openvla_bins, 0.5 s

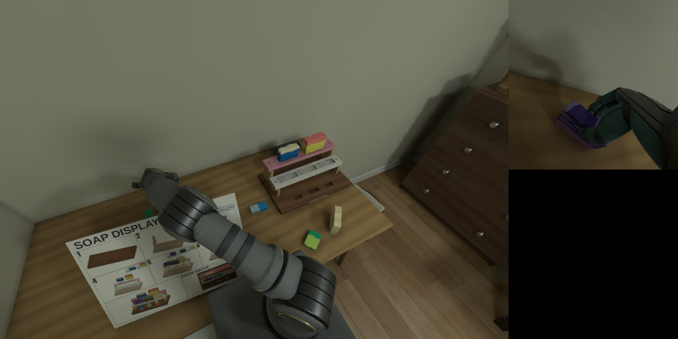R -333 80 855, -14 67 73, 16 -71 69, 20, tips 13 21 105, 20 53 105, 5 53 105. Base. Camera 735, 0 -67 -74

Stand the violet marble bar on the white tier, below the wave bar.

196 98 108 125 107 105 15 128 128 128 128 128 128 128 128 128 128 128 128
